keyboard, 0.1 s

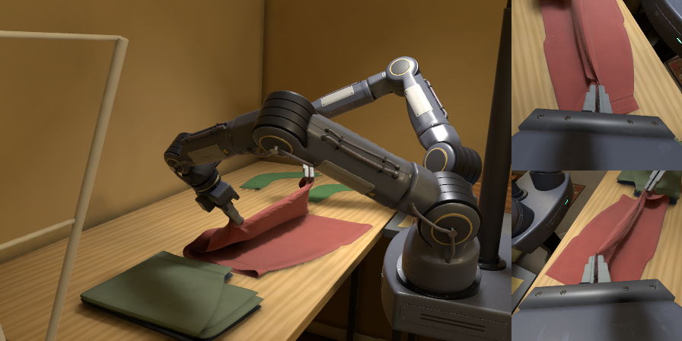R 164 363 1463, 0 67 -75, -100 0 1, 4. L -35 406 1191, 50 78 37, 59 1 -81, 4. Base. Camera 507, 1 23 97, 100 -3 0

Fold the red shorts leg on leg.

R> d4 f5 s2 q1 x4 L> d4 f3 s2 e2 x4
